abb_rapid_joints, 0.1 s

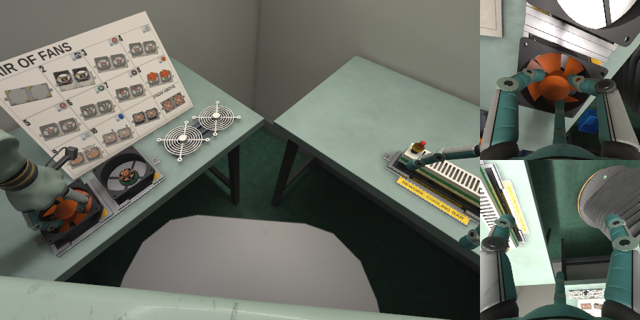R joints 110 80 -91 137 -118 125 91, 297 -355 195, 0 0 -100, -24 97 0, 142, tips 0 -82 147, 71 41 147, -71 41 147. L joints 64 93 -81 135 -130 93 -64, 274 425 42, 1 3 -100, 18 -98 -2, 44, tips 0 21 146, 30 -17 146, -29 -18 146. Torso joints 320. Base. Camera 95 6 544, 57 5 -82, 8 -100 0
T_ROB_R: MoveAbsJ [110.1,80.2,-91.0,137.1,-117.6,124.5,91.0], vmax, fine, tool0;
T_ROB_R: g_MoveTo 142.1;
T_ROB_R: Set_thumb [0.0,-81.8,146.7];
T_ROB_R: Set_index [70.7,40.8,146.7];
T_ROB_R: Set_middle [-70.7,40.8,146.7];
T_ROB_L: MoveAbsJ [64.3,93.0,-80.6,135.3,-130.4,93.2,-63.8], vmax, fine, tool0;
T_ROB_L: g_MoveTo 44.1;
T_ROB_L: Set_thumb [0.0,21.1,145.6];
T_ROB_L: Set_index [30.4,-17.0,146.4];
T_ROB_L: Set_middle [-29.3,-17.8,146.5];
Set_torso [320.0];
Set_base [0.0,0.0,0.0];

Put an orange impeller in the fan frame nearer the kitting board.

T_ROB_L: MoveAbsJ [64.0,93.0,-81.0,135.2,-130.8,92.6,-63.4], vmax, fine, tool0;
T_ROB_L: g_MoveTo 29.4;
T_ROB_L: Set_thumb [0.0,12.2,141.7];
T_ROB_L: Set_index [10.4,-10.0,139.4];
T_ROB_L: Set_middle [-10.7,-10.9,140.5];
Set_base [0.0,-0.1,0.0];
